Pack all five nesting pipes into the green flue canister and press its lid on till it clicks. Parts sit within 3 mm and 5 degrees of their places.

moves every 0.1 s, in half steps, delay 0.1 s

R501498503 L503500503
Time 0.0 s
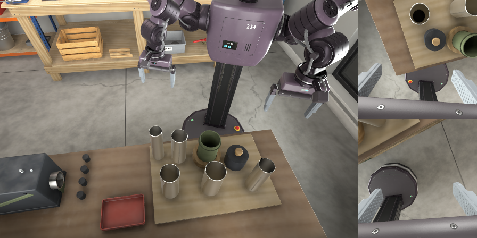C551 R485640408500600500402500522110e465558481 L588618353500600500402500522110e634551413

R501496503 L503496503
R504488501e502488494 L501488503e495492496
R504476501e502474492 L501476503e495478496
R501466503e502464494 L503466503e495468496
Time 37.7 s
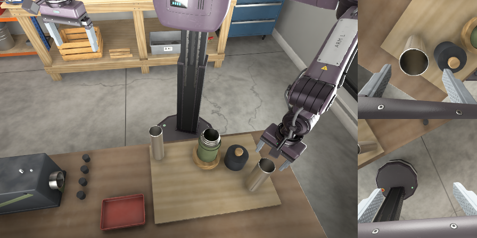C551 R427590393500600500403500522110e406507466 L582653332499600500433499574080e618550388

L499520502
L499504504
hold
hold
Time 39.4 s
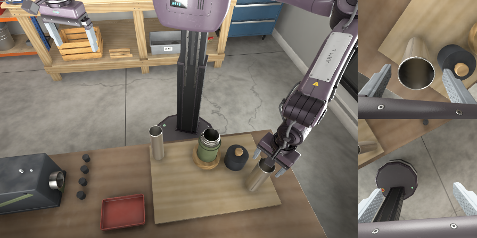C551 R427590393500600500403500522110e406507466 L583664331500600500433500574080e615555386

L501498504500500500460
L501498504500500500460
hold
L499498502500500500460
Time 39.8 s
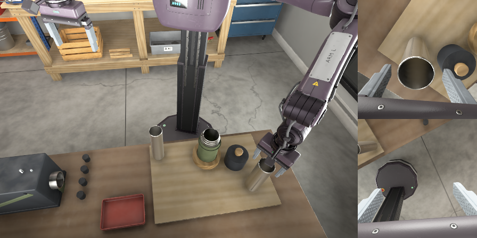C551 R427590393500600500403500522110e406507466 L583664331500600500433500574079e615555386

L499498502500500500460
L499498502500500500490
L501498503497500501490
L501498503497500501490
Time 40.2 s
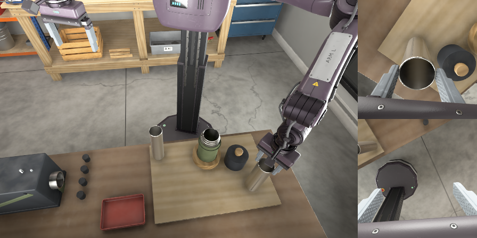C551 R427590393500600500403500522110e406507466 L582664331500600500433500574057e615555386

L499498502500500500500
hold
hold
hold
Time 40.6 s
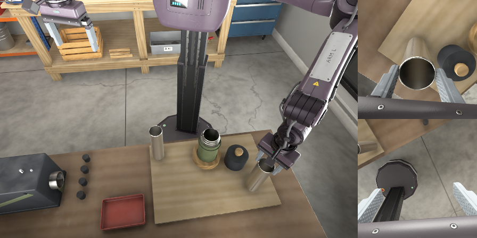C551 R427590393500600500403500522110e406507466 L582664331500600500433500574057e615555386

hold
hold
L501484503
L501468503
L499444502
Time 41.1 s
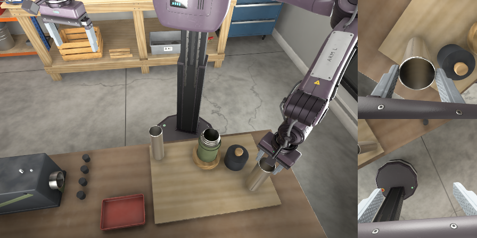C551 R427590393500600500403500522110e406507466 L583663331500600500433500574057e616554386

L499426504
L499408502
L499400504
L491398510
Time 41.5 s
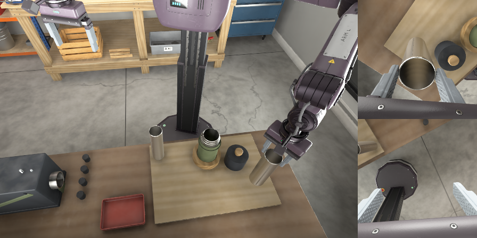C551 R427590393500600500403500522110e406507466 L583648331500600500433500574057e619549389

L480402519e501464509
L461412530e494456506
L447424542e488452505
L434440551e479450500
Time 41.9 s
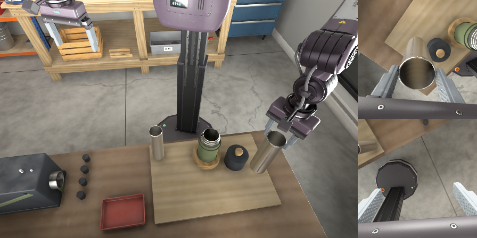C551 R427590393500600500403500522110e406507466 L577625335499600500433500574057e621541393

L426454557e478458497
L421466559e473468492
L420476561e468466490
L420484563e462470486
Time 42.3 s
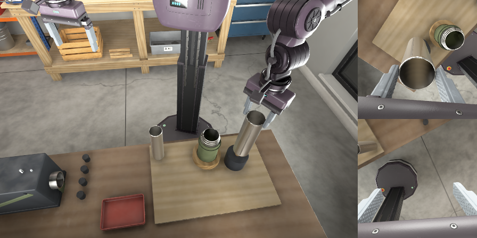C551 R427590393500600500403500522110e406507466 L560616347500600500433500574057e617532393

L420490561
L426494557
L438498550e459482483
L455504536e463476491
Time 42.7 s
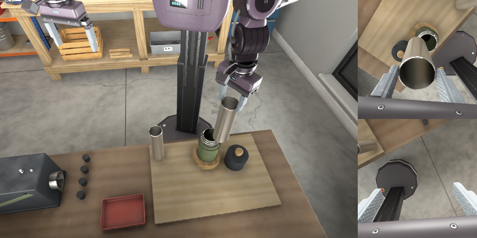C551 R426590393500600500403500522110e406507466 L543615359500600500433500574057e610527389

L472506523e473484494
L488504511
L498500506
L503498503
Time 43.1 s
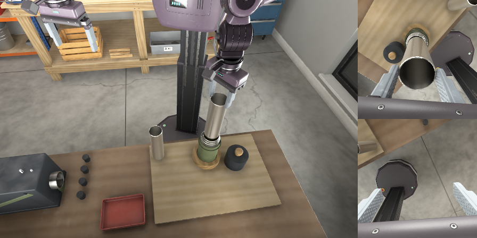C551 R426590393500600500403500522110e406507466 L537616363500600500433500574057e604523388

hold
hold
hold
L502504501
L502512501
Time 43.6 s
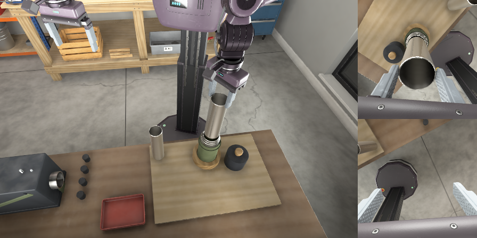C551 R427590393500600500403500522110e406507466 L537616363500600500433500574057e604524388

L502518501
L501520503
L501532503
L501548503
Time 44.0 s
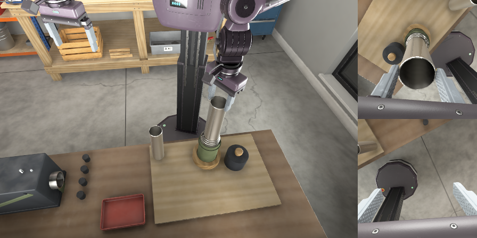C551 R426590393500600500403500522110e406507466 L537620363500600500433500574057e604525387

L501564503
L501574503e484532478
L501580503e477532478
L501580503e480540477
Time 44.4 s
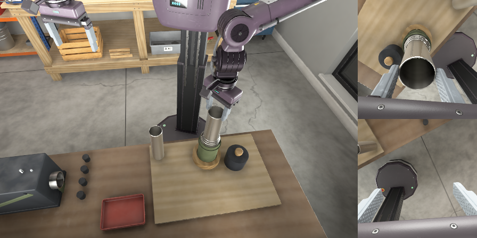C551 R426590393500600500403500522110e406507466 L537634363500600500433500574057e602532383

L501578503e488558477
L501576503e491564481
L503572503e492560485
L502562501e491554489
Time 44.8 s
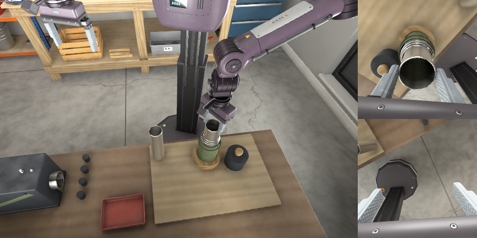C551 R426590393500600500403500522110e406507466 L537650363500600500433500574057e599543378

L501544503e492540493
L501524503
L501508503
hold
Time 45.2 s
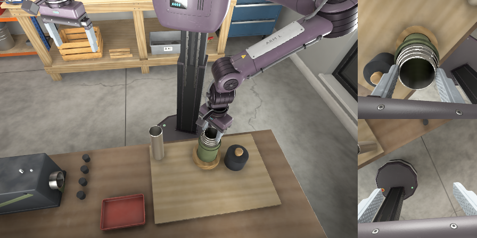C551 R426590393500600500403500522110e406507466 L537663363500600500433500574057e598552377

hold
hold
L501500503500500500514
L501500503500500500513
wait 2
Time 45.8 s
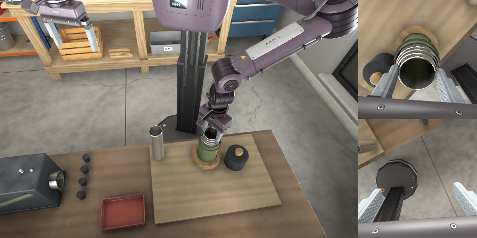C551 R426590393500600500403500522110e406507466 L537663363500600500433500574057e598552377

hold
hold
L502498501
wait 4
L501482503
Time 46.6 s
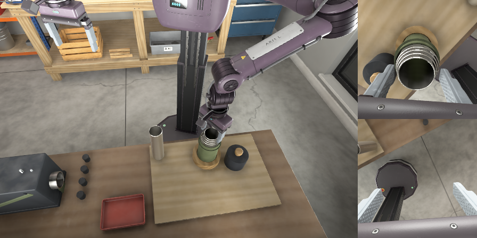C551 R426590393500600500403500522110e406507466 L537663363500600500433500574070e598552377

L497464503500500500504
L476454503500502500500
L453456504
L423470506500504500500e433488481
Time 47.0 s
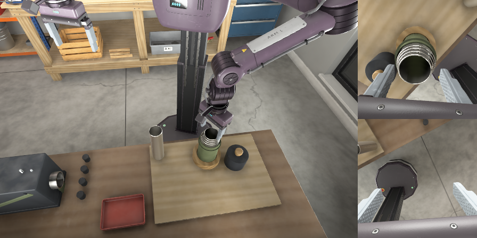C551 R427590393500600500403500522110e406507466 L535657363500600500433500575070e598549377

L404488506500504500500e410498479
L398498506500504500500e403508483
L397500508e400514490
L399498509500504500500e403512497
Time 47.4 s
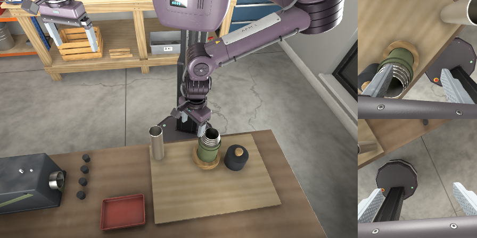C551 R426590393500600500403500522110e406507466 L516653363500600500436500576074e580548373

L400498507e403514503
L405498508499504502500e407510511
L414500507497504501500
L441508503497504501500
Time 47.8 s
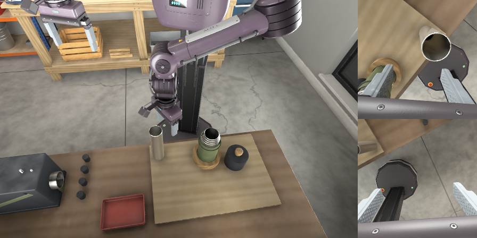C551 R426590393500600500403500522110e406507466 L493653364500600501438499578074e559550373

L468514503499504502500
L491512501
hold
hold
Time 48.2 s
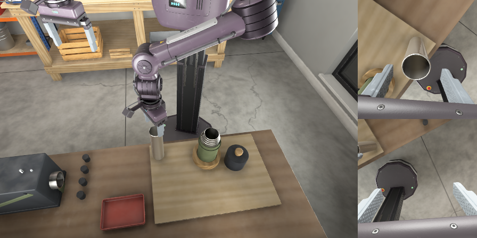C551 R426590393500600500403500522110e406507466 L483655365500600500440500580074e550553375

hold
hold
hold
L503510503
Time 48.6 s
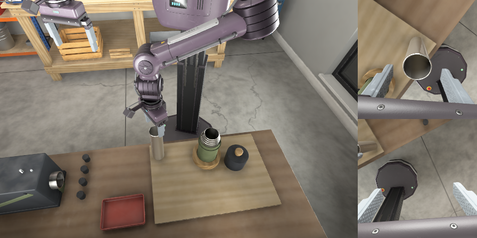C551 R426590394500600500402500522110e406507466 L484655364499600500439500580074e550553375

L503524503
L503530503
L504526501
L504514501
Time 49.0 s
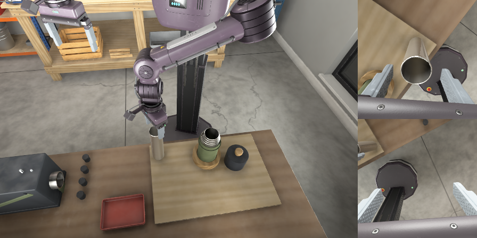C551 R426590393500600500403500522110e406507466 L484660365499600500439500580074e549556375

hold
hold
L504498501500500500460
L502498501500500500460
L502498501500500500460
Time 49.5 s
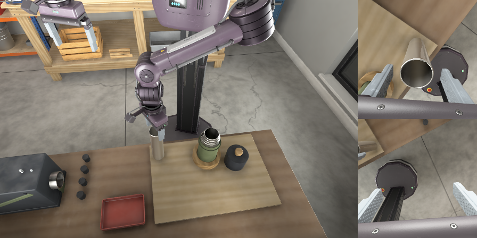C551 R426590394500600500403500522110e406507466 L484662365499600500440500580074e549557375

hold
L503500503
L503500503500500500460
L503498503500500500460
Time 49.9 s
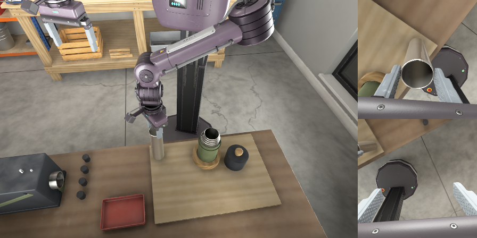C551 R426590393500600500403500522110e406507466 L484662364500600500440500580051e549557375

L503498503500500500490
L504498501500500500490
L504498501500500500490
hold
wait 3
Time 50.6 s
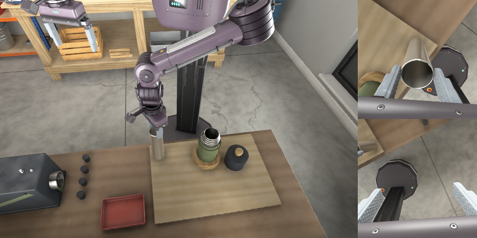C551 R426590393500600500403500522110e406507466 L484662365500600500440500580051e549557375

hold
hold
hold
L506498502
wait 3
L503484503
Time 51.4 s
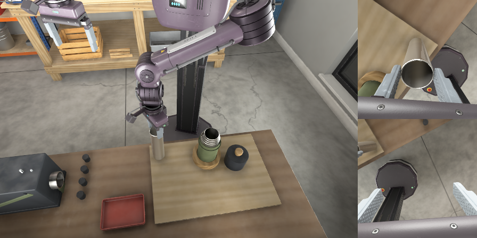C551 R426590393500600500403500522110e406507466 L484662365500600500440500580051e549557375

L503468503
L502446501
L502426501e508454500
L503408503
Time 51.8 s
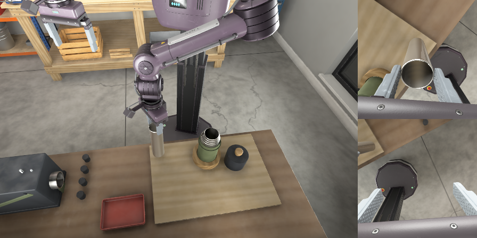C551 R426590393500600500403500522110e406507466 L484653364500600500439500580051e551554375

L503400503
L512398502e514434509
L525400501e524424511
L544408499e542426513
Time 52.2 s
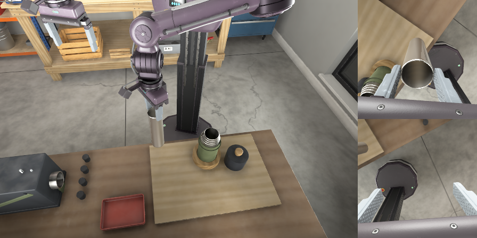C551 R426590393500600500403500522110e406507466 L485632365500600500440500580051e555540375

L563420499e556432515
L580436498e571448514
L591450497e579456516
L599464497e581460521
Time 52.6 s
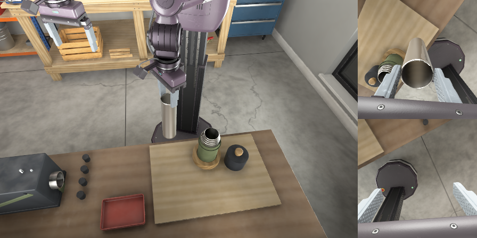C551 R426590394500600500403500522110e406507466 L500616364499600500440500580051e568525379

L601474498e585472522
L601484498e586490520
L601490498e586500520
L592494499e577504522
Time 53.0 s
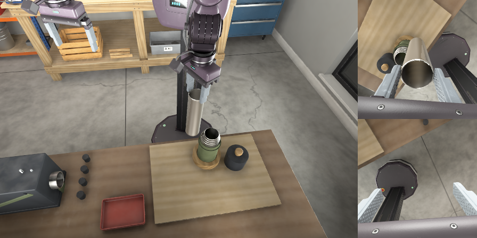C551 R426590393500600500402500522110e406507466 L519611364499600500440500580051e588519384

L580498498e564508522
L559504497e543510515
L537506501
L518502501
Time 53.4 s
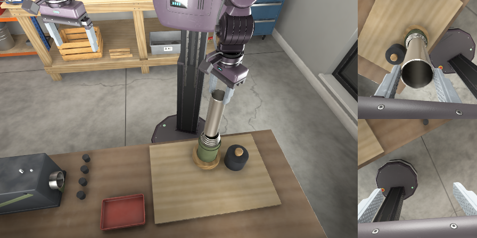C551 R427590393500600500402500522110e406507466 L537612363499600500440500580051e603521389

hold
L499498502
hold
hold
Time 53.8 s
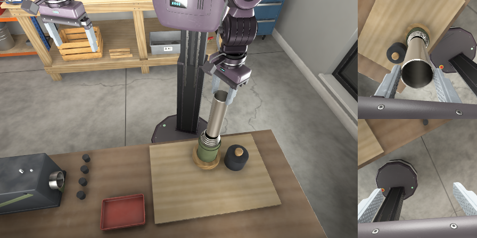C551 R426590393500600500403500522110e406507466 L538612363500600500440500580051e605521390

hold
L499504504
L497512503
L497518503
L499520502
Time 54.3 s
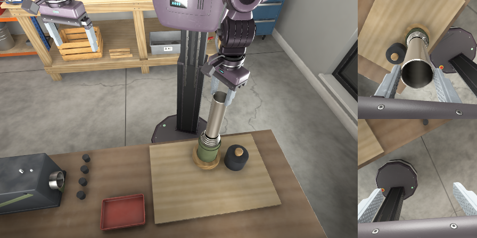C551 R427590393500600500403500522110e406507466 L538614363500600500440500580051e605522389

L501532503
L501546503
L501564503e488526479
L501578503e478528476
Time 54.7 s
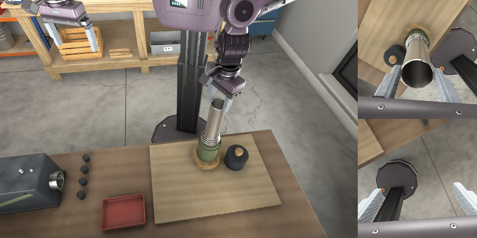C551 R426590393500600500403500522110e406507466 L537623363500600500440500580051e603526386

L501584503
L501582503
L501582503e491564474
L501582503
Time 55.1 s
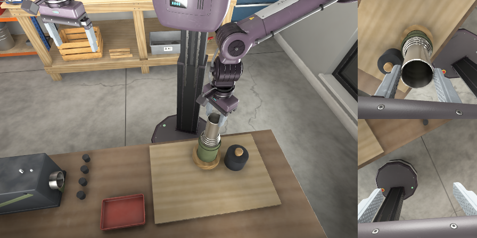C551 R426590393500600500403500522110e406507466 L537640363500600500440500580051e600533381

L501578503
L501568503
L501548503e492542491
L501528503e499536496
